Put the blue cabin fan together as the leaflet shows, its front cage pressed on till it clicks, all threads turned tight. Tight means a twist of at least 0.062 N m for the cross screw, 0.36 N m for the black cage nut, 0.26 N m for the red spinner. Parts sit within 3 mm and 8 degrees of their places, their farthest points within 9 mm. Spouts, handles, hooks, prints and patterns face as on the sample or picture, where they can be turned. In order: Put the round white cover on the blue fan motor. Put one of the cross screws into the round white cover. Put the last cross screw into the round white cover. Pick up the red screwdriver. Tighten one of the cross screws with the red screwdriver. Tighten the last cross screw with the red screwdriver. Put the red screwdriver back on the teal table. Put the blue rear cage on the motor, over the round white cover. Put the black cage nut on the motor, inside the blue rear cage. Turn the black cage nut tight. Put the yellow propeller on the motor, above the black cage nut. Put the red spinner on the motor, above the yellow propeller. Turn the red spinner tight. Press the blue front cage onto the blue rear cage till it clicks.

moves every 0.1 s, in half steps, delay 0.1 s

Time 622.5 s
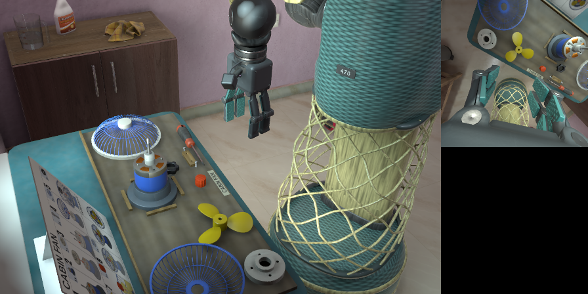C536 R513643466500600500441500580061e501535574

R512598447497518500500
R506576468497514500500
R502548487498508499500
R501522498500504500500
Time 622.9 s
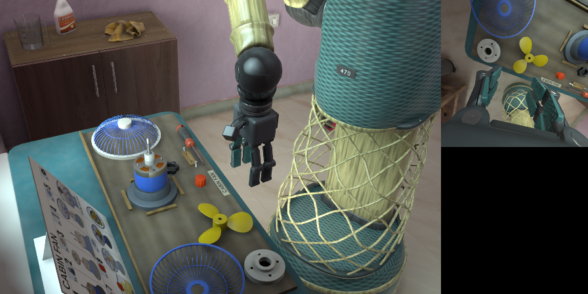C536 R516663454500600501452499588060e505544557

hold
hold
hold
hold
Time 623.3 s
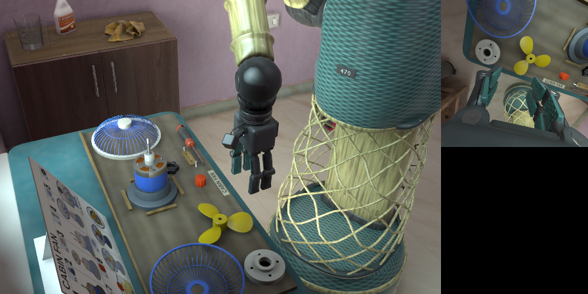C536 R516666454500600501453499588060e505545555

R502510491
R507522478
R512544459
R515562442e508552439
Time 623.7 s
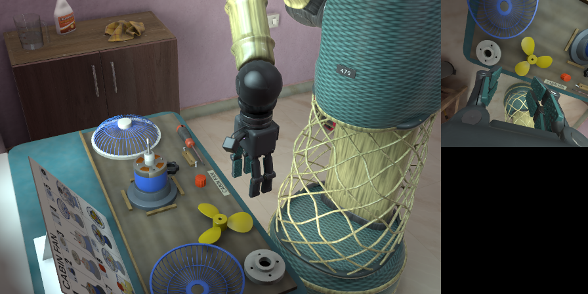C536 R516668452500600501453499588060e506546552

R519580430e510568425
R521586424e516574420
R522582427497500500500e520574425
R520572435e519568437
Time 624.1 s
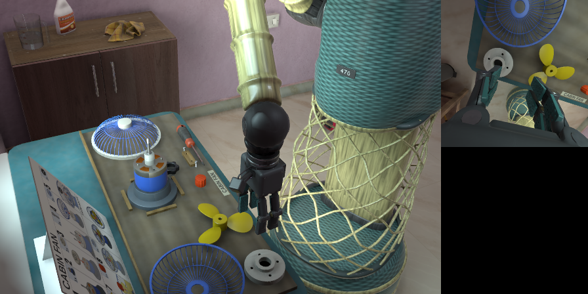C536 R520684438500600501453499588060e508560537

R513552455e515550456
R509532472e509530474
R504512488
R501502496
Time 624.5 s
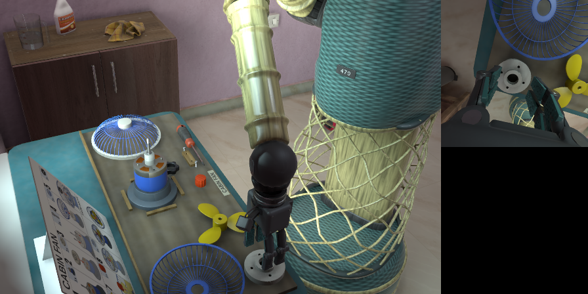C536 R523696428500600501453500588060e511572527

hold
hold
R505510504
R507520508500502500500
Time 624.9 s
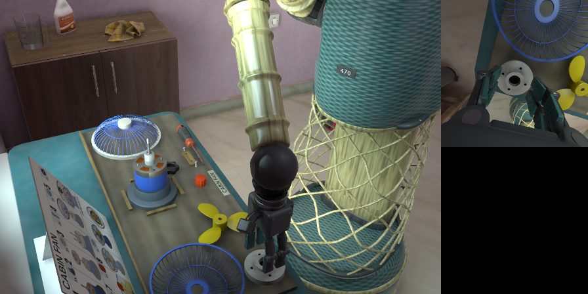C536 R523697427500600500453500588060e511572526

R505528506
R503530502500502500500
R502526501
R500518500
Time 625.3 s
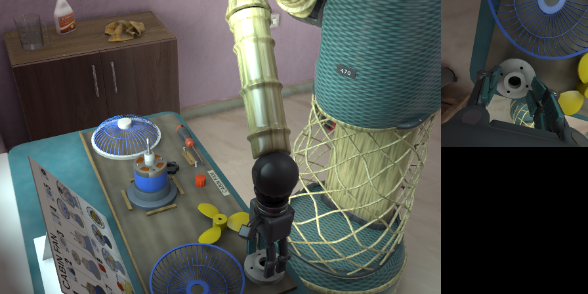C536 R524702428500600500454500589060e512574525

R500508500
hold
R500500500
R500500500500500500460
R500500500500500500460
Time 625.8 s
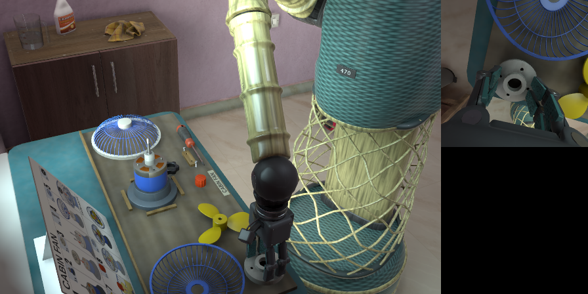C536 R524704428500600500454500589060e512575524

R500498500500500500460
R502500501500500500460
R500502500500500500490
R500502500500500500490
R500502500500500500490
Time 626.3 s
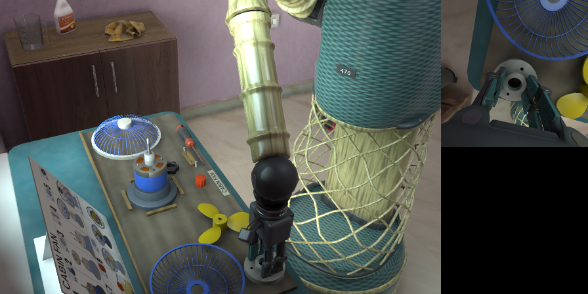C536 R524704428500600500454500589041e512575524

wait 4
R500490500
R500476500
R498448503500498500500e494474518
R491424508500496500500e490462530
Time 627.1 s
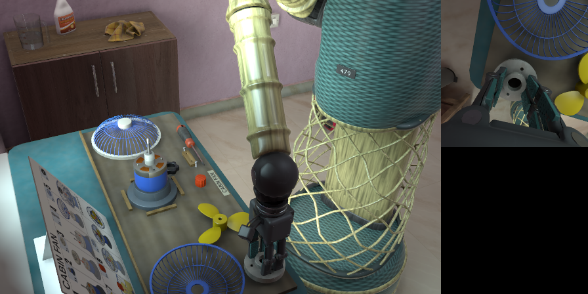C536 R524699428500600500454500589041e512572526

R476406519500494500500e481448546
R464400533500492500500e473444557
R447404545501492498500e465444568
R434416556503492500500e458450574
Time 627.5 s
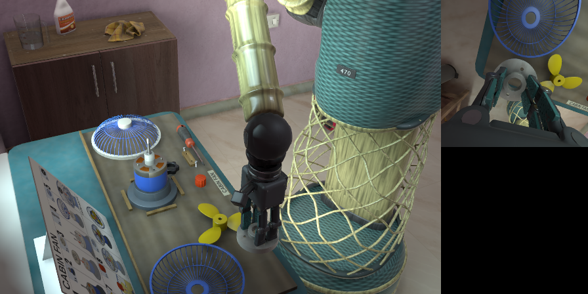C536 R518681433500600499450501587041e509563534

R424428563503492500500e452456579
R419438570502492501500e451462581
R415446572500492500500e450470582
R414454573500492500500e451476583
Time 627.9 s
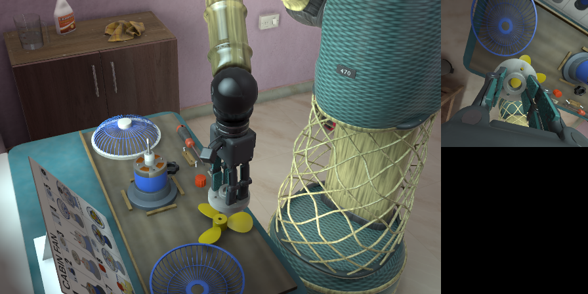C536 R502666447500600499445500583041e499553551

R413462575503492500500e451482581
R411466574503492500500e454486580
R417472568500492500500e457490575
R427478563502494501500e466496567
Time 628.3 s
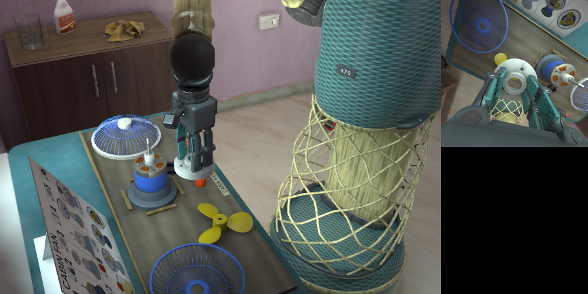C536 R483658463500600500440501580041e488549569

R448486547502496501500
R470492528
R487496511
hold
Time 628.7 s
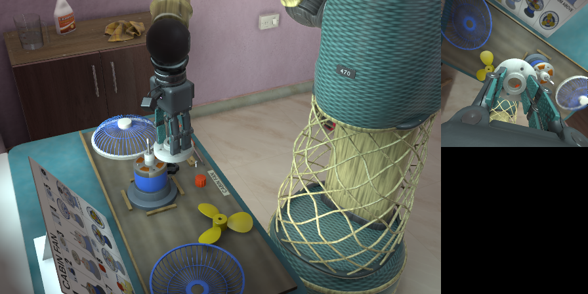C536 R473655472500600500438500578041e482548581

hold
hold
hold
R489498512
R474500525500502500500
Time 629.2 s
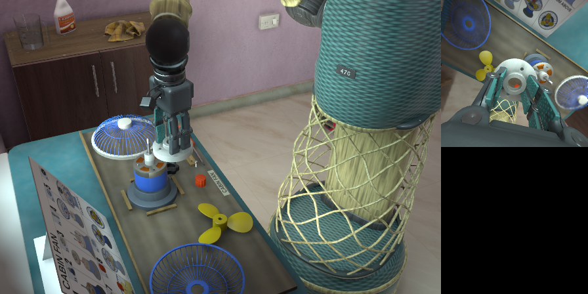C536 R473655472500600500438500578041e483548581

R452500552500504500500e477500548
R436502570500506500500e471502563
R438510568500508500500e472504559
R450522555500508500500e478508541
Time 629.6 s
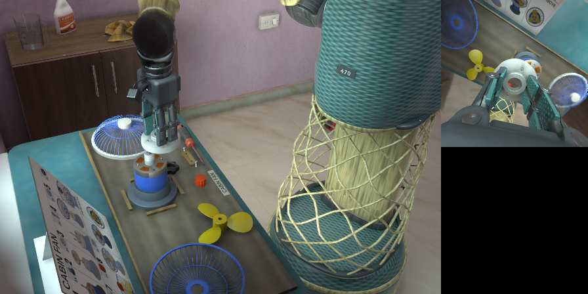C536 R463655482500600500440500580041e478548590

R471538529e485512514
R491550508e489516492
R500550500e492516484
R503540500e492514487
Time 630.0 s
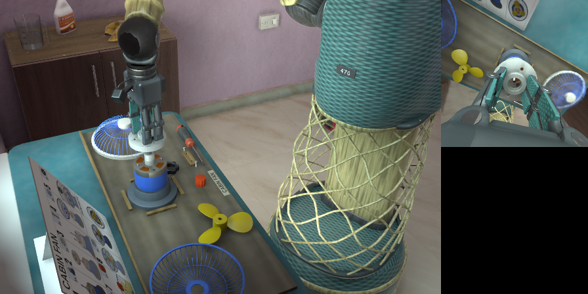C536 R456664489500600500443500582041e474551593

R502522501
hold
hold
hold
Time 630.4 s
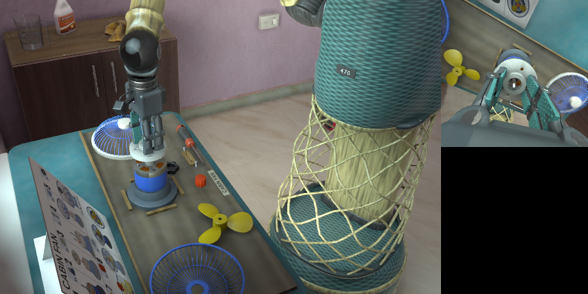C536 R456668489500600500443500582041e473552593

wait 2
R501498498
hold
R503498500
hold
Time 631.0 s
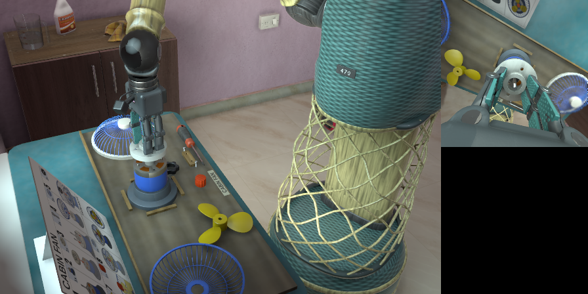C536 R456668489500600500443500582041e473552593

hold
R498512499
R498524499
R500532497
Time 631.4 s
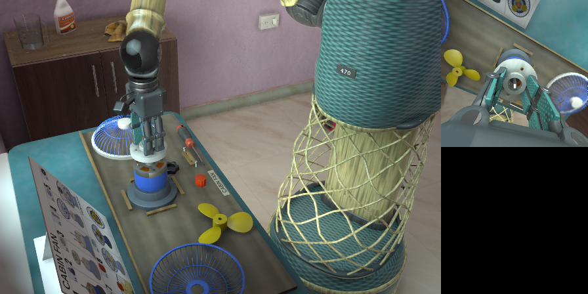C536 R456670489500600500443500582041e473553592

R501532498
R502532501
R500532500e492516491
R500532500e492516491
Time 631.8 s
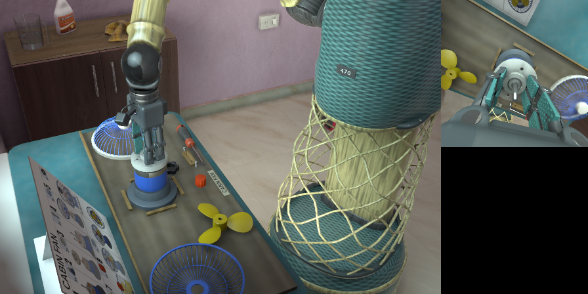C536 R456677489500600500443500582041e472555589

R500526500e494512491
R501514498e496506495
hold
hold
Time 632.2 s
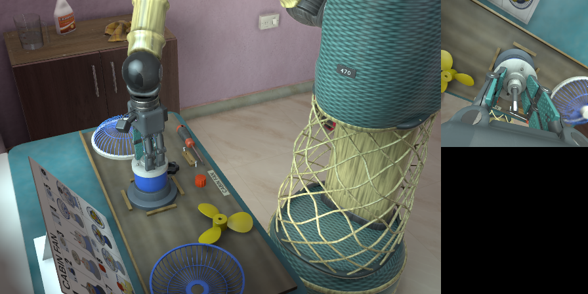C536 R456681489500600500443500582041e471557588

hold
R501504498500500500515
R501498498
R501488498
R500468500
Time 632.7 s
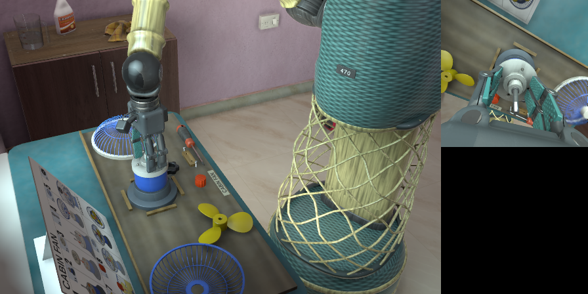C536 R456681489500600500443500582056e471557588

R500442500
R502428501e511474525
R506434505500496500500e509478529
R512454511500494500500e507482528
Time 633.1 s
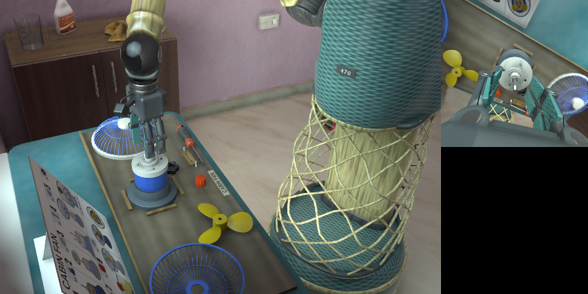C536 R456668489500600500443500582056e473553592

R525492526500488500500e504488525
R542530541500484500464e497494525
R556560556501478498500e492502524
R563572563501474498500e489504522
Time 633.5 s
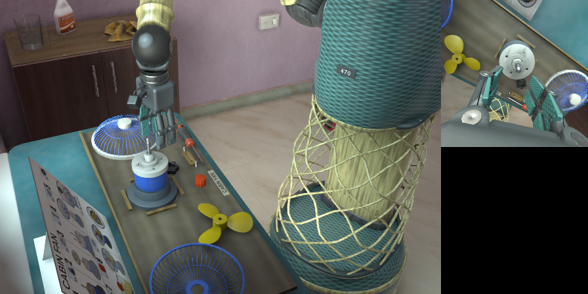C536 R465671497500600500433500574040e474550599

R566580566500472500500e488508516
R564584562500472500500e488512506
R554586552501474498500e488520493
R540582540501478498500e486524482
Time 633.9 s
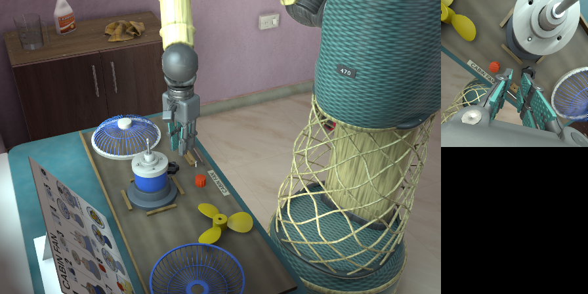C536 R478689510500600500419500559020e471552600

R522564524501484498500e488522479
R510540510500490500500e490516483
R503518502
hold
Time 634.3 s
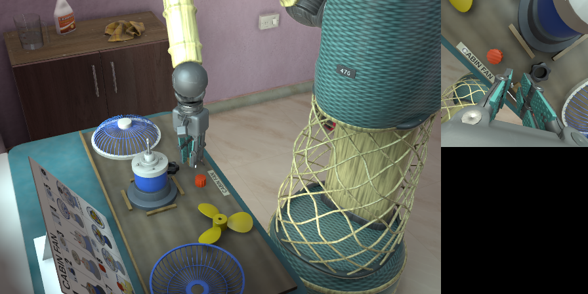C536 R481699513500600500415500552020e469556597

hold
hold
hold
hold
